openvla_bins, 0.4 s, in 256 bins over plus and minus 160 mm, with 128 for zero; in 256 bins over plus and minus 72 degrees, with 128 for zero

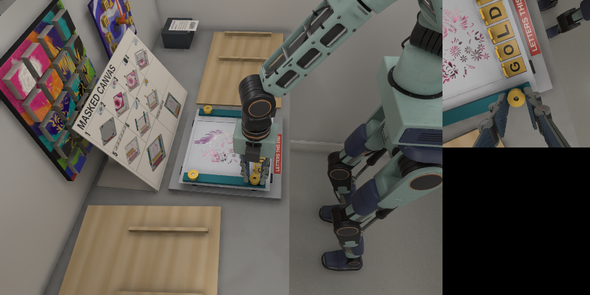R 89 74 851, 7 62 78, 97 13 -19, 29. Base. Camera 799, -6 -62 -78

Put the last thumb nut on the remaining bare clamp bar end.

128 128 128 129 141 145 82 128 128 128
